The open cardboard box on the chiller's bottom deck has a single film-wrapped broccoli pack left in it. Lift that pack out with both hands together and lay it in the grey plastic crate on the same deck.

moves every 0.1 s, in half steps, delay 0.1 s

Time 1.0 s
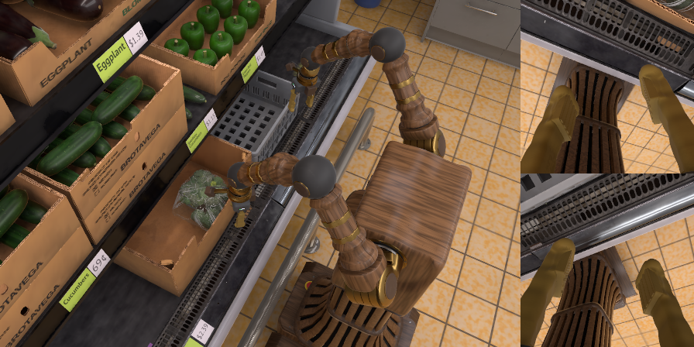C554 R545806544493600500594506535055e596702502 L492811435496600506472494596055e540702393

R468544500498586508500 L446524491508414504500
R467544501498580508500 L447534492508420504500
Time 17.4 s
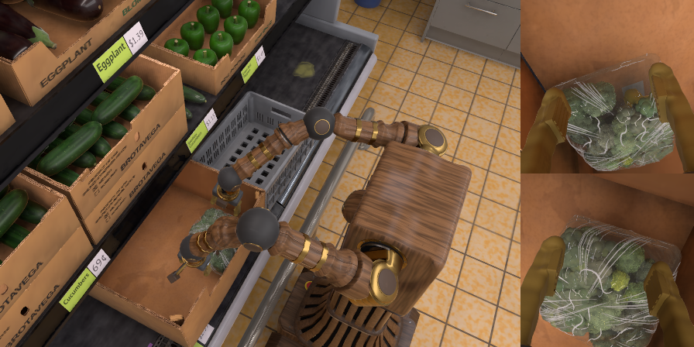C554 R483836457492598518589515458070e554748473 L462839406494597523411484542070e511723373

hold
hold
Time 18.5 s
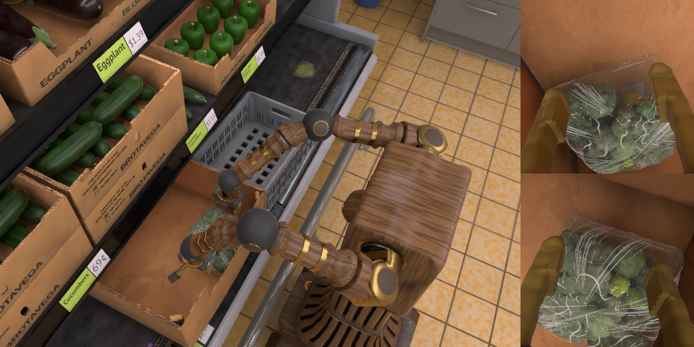C554 R483838457491598518589516458070e554750473 L462840407494597523411484542070e511724373

R515516519504500499500 L500516493
R524530532509500496500 L497532488
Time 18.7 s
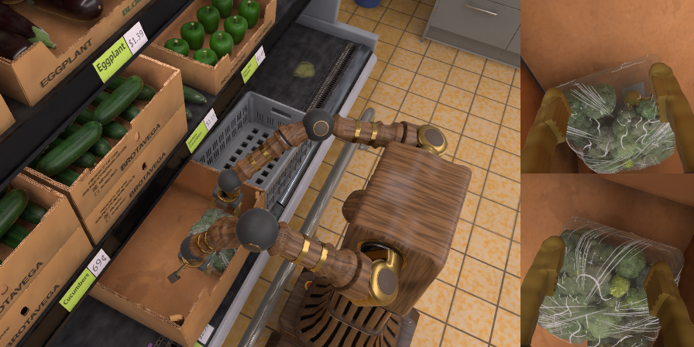C554 R483838458491598518589516458070e554750473 L462840406494597523411484542070e510724373

R528542541511500495500 L497544485
R530552540511500495500 L497554485
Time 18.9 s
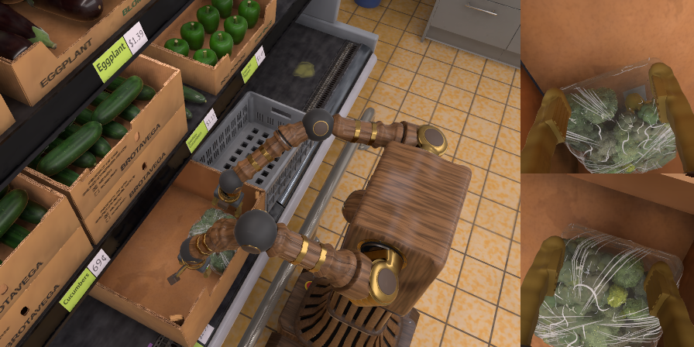C554 R484840460492598520589516458070e554750474 L462842406494597523411484542070e509726373

R527558533509500496500 L499562488
R521564517 L503568493
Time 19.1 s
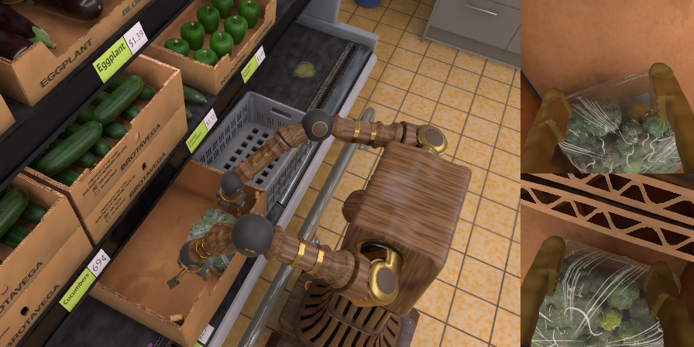C554 R486844463494597523590516458070e554752474 L461846405494597523411484542070e508729372

R515564504502500499500 L506570498
R508558490495500503500 L508562502
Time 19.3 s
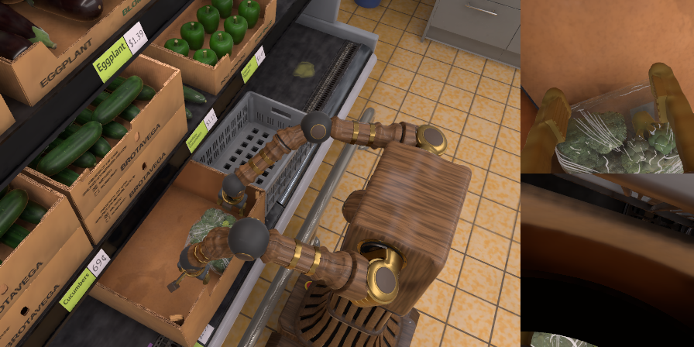C554 R488850466495597525590516459070e553755474 L461852404494597523411485542070e505734372

R500546478488500508500e496572505 L509550506
R492534467479500512500 L511534509
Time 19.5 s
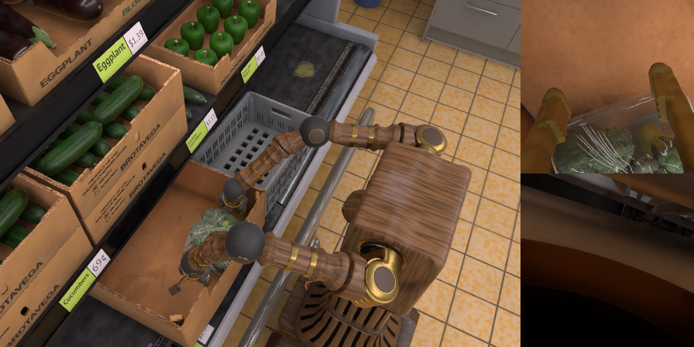C554 R488855465495597524590515459070e553759474 L461858404494597523411485542070e504738373

R489524459476500514500 L511524512
R485514457476500514500 L513514515
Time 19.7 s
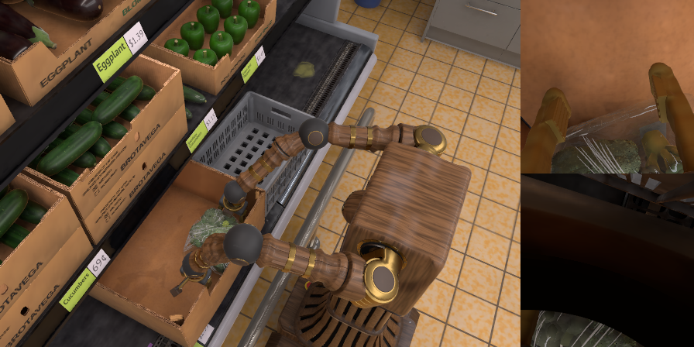C554 R487859463492598520589516458070e553761475 L462861405494597523411484542070e503741373

R487512456481500511500 L514510517
R488506465487500506500 L512504518
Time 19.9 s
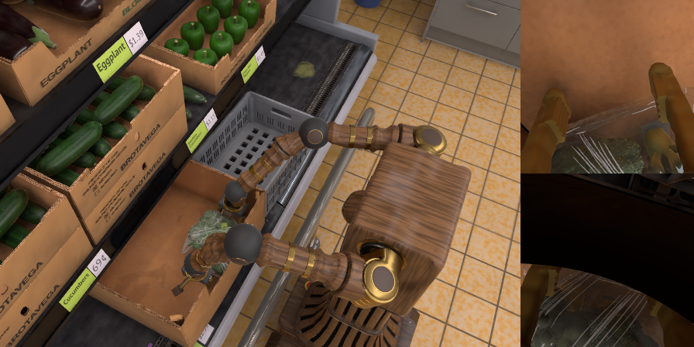C554 R486860460488598513589516456070e553762476 L463863407494597523411484542070e503743374

R494502473 L513502515
L513500515
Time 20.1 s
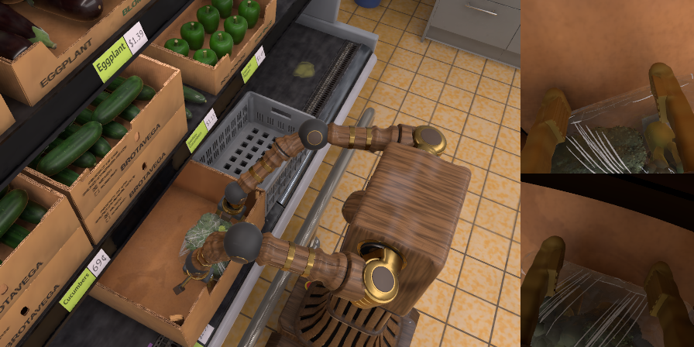C554 R484861458487599509588516455070e553764476 L463864408493597523411484542070e503743375

hold
R499498477
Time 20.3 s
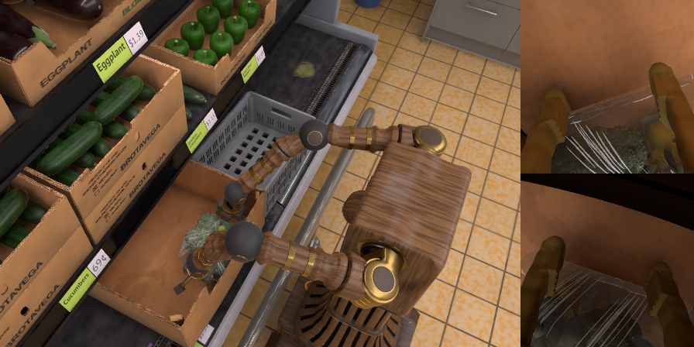C554 R484861458487599509588516456070e553764476 L463864408492597522410483541070e503743376

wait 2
R497488478 L511492517
R494476477 L511478517
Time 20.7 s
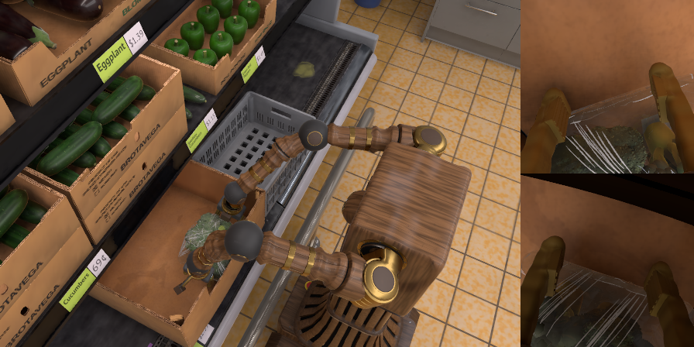C554 R484861458487599509588516456070e553764476 L463864408492597522410483541070e503743376

R493446478 L508446519
R494410480 L508412519
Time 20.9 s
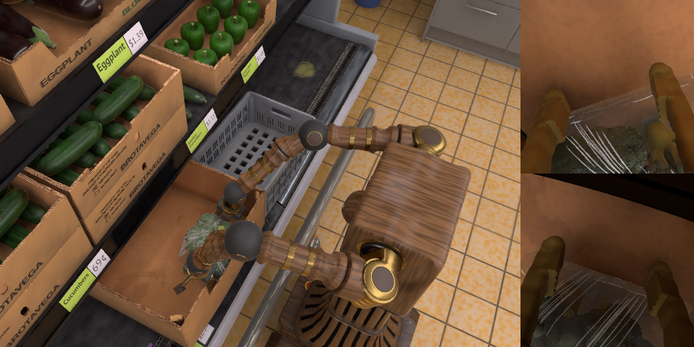C554 R484861458487599509588516456070e553764476 L463863408492597522410484541070e503742376

R494380480 L506384520
R492364481e507450510 L506368520
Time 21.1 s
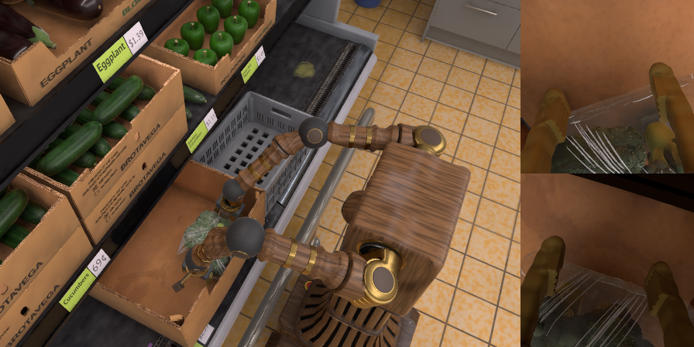C554 R483856458487599510588516456070e553760476 L462858408492597522410484541070e505738377

R492354481e508450512 L506360520
R492350481 L506354520
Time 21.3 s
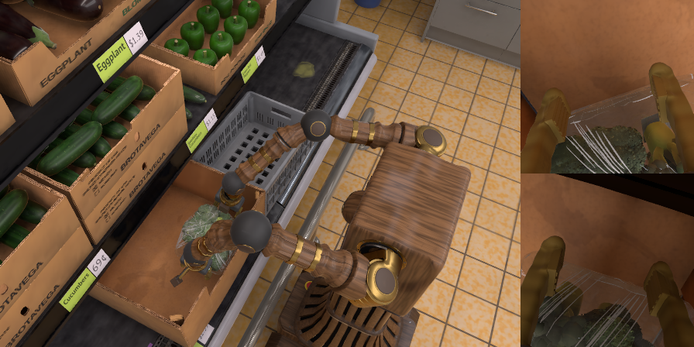C554 R483846458487599510588516456070e554753477 L462848408492597522410484541070e508730376

R492350481 L508354519
R492352481 L507354517
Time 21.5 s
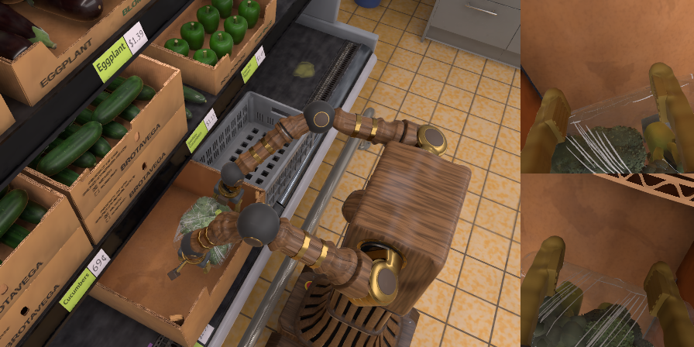C554 R482834459487599510588516456070e555746479 L461837409492597522410484541070e512722376

R497354481 L510356518
R498358479e509476492 L511362517
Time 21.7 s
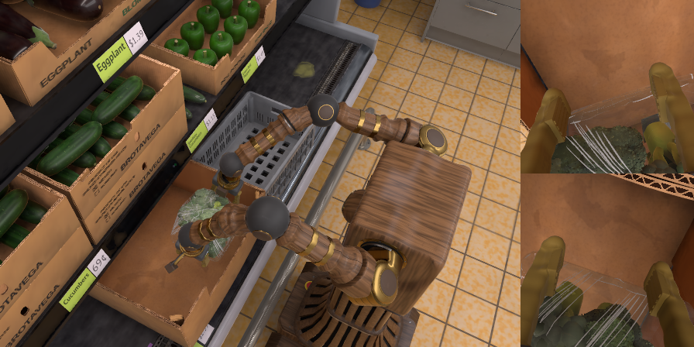C554 R482823459487599510588516456070e557740479 L461825409492597522410484541070e517715376

R500380478 L513382515
R500406478 L513408515
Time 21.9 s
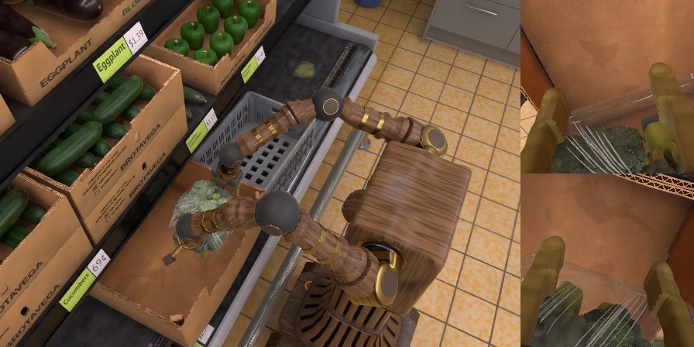C554 R481812459487599510588516456070e559734479 L460814409492597522410484541070e522709376

R500440478 L513442515
hold
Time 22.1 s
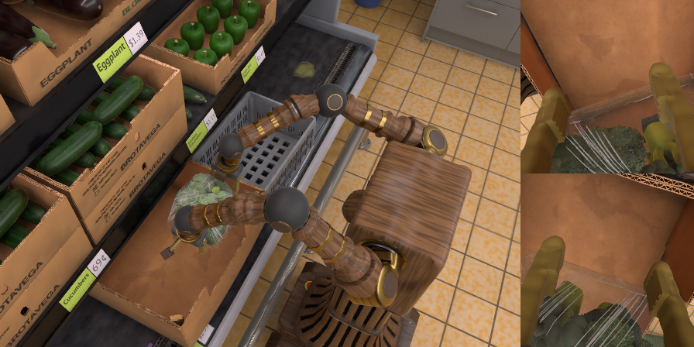C554 R481804459487599510588516456070e560732480 L460806409492597521410484541070e526706375

hold
hold
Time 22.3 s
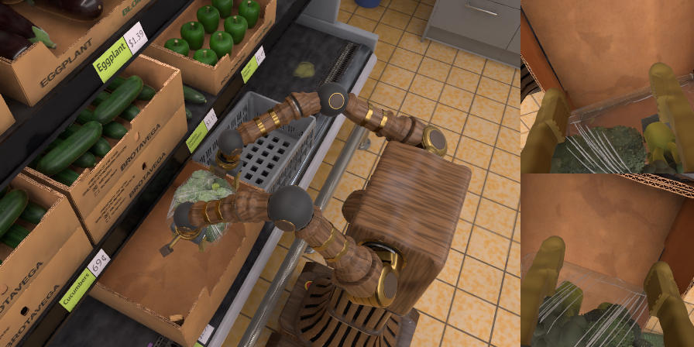C554 R481801459487599510588516456070e561730479 L460803409492597521410484541070e527704375

hold
Le473526506
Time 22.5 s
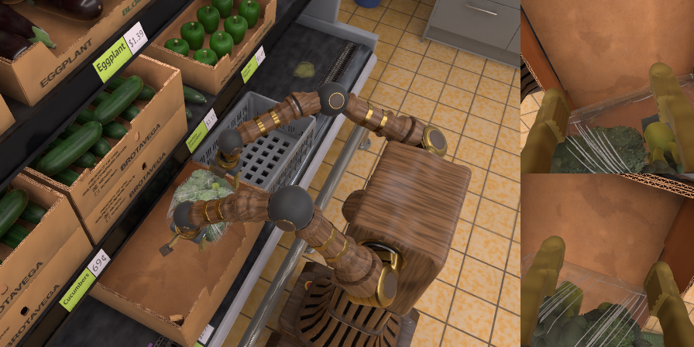C554 R481801459487599509588516456070e561730479 L460803409492597521410484541070e528704375

Le466528489
Le459532467
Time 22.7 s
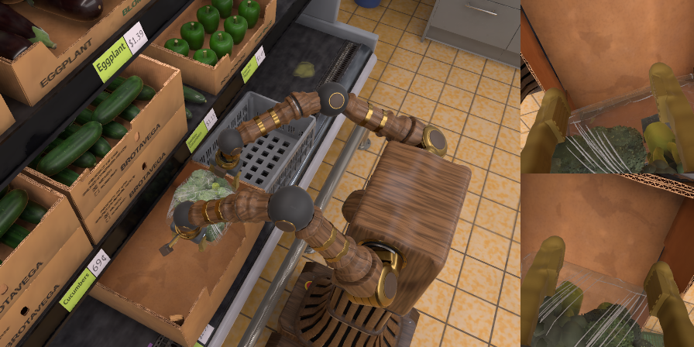C554 R481801459487599509588516456070e561730479 L460803409492597521410484541070e527704375

Le454536454
Le451542449
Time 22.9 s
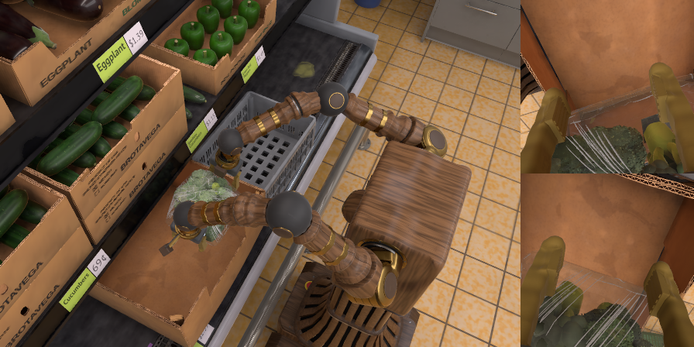C554 R481801459488599509588515456070e561730479 L460803409492597521410484541070e526705371

Le450546447
Le448552448
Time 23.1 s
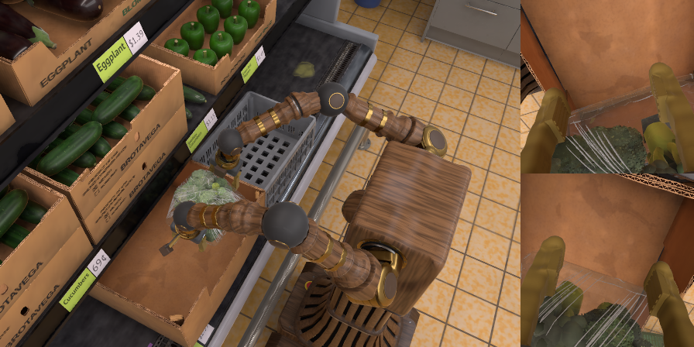C554 R481801459488599510588515456070e561730479 L460803409492597521410484541070e524706366

Le448556448
R501492480 Le449560453
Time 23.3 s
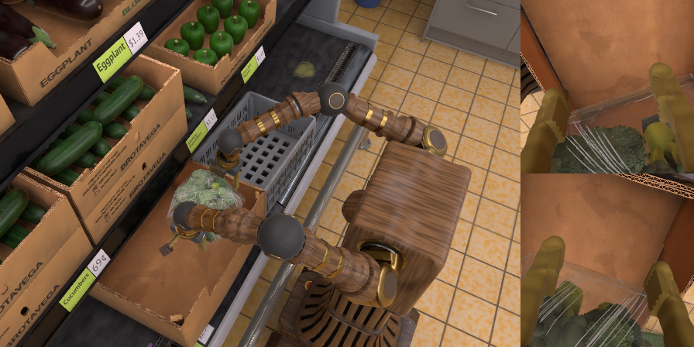C554 R481801459488599510588515456070e561730479 L460803409492597521410484541070e522708360

R506490491 L519490528e457550479
R513486508 L527486544e469536511
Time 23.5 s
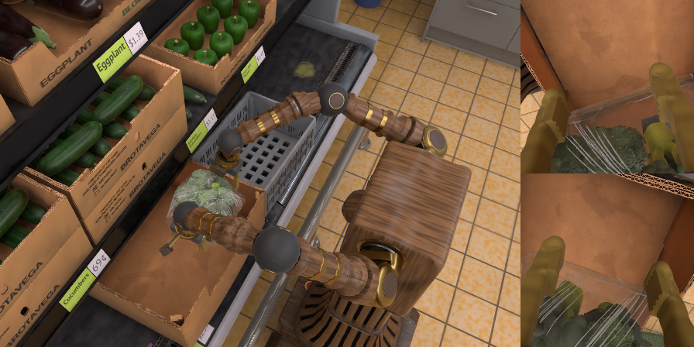C554 R481801459488599509588515456070e561730479 L460803409493597521410484541070e520710354

R526482538 L540480574e479520548
R540478567 L555476603e487510577
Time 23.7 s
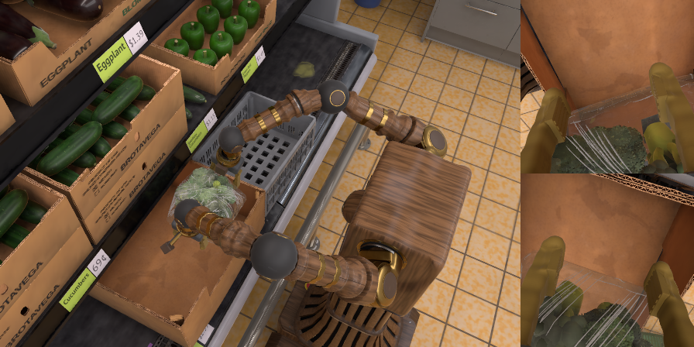C554 R483800461488599510588515456070e562729481 L461803411493597521410484541070e519712352

R550478589 L565476625e491508598
R557482602 L572482639e493510611
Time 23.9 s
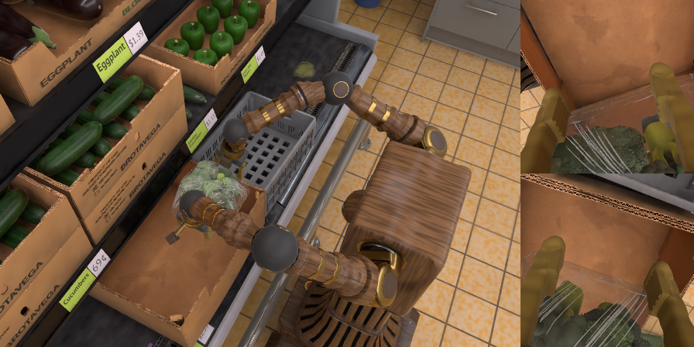C554 R486799469487599509588516456070e564727486 L465801419493597521410484541070e519711356

R559486610 L576486644
R559490612 L576490649
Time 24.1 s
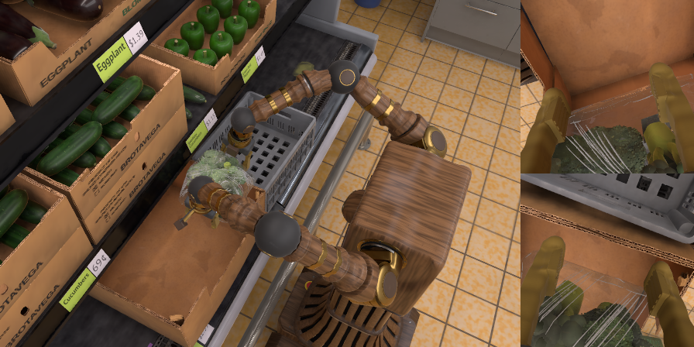C554 R490798479487599509588516456070e569723494 L469800429493598521410485541070e521709363

R560492614e544514586 L576492649
R560492614e545520585 L579492649503504498500
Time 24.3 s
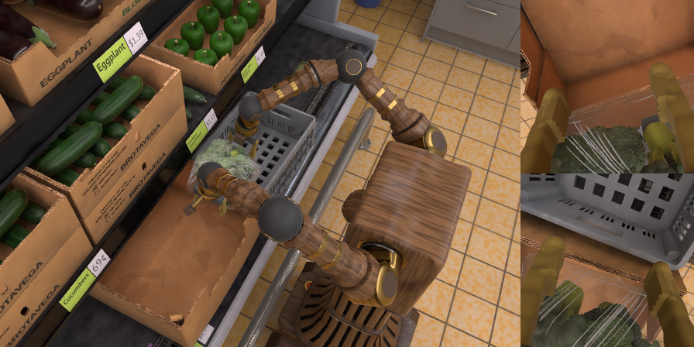C554 R495798489487599509588516456070e575721502 L474800439493598521410485541070e522708371

R560492614e545526581 L579492649
R560492614496500501500 L579492649
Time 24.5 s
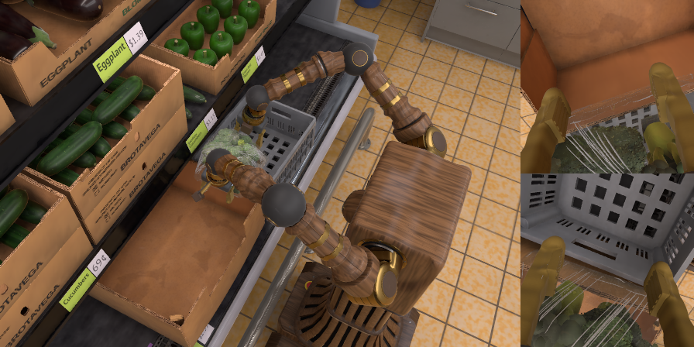C554 R500798500487599509588516456070e580720509 L479800450493598520410485541070e524709380

R560492614 L579492649
R562494613 L579492649e507570611
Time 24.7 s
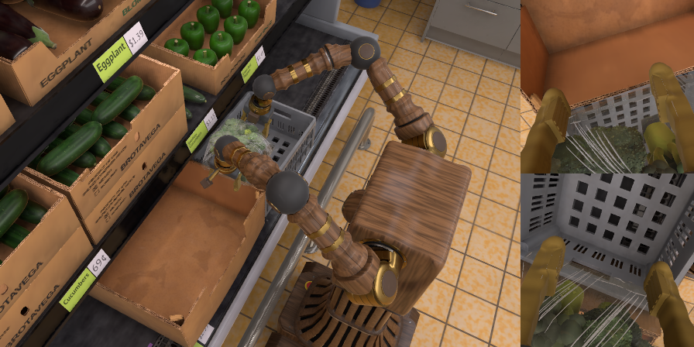C554 R505798511487599508588515456070e586721516 L484800461493598520410486541070e526710388

R558502611 L577502646e505580608
R554516606 L572516639506504498500
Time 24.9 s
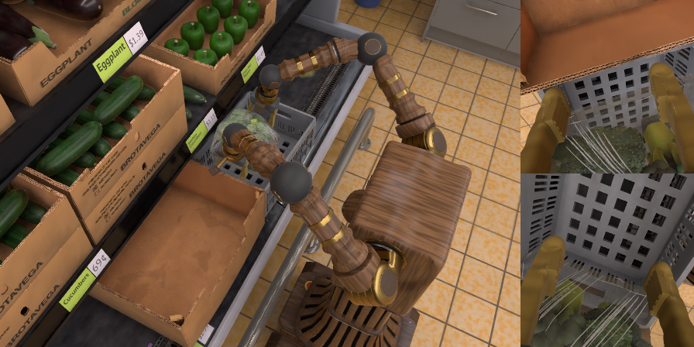C554 R510798522487599508588515455070e592721522 L489800472493598519410486541070e529712396

R547538599e515556548 L567538631
R540558591e502566542 L564558623e499626602
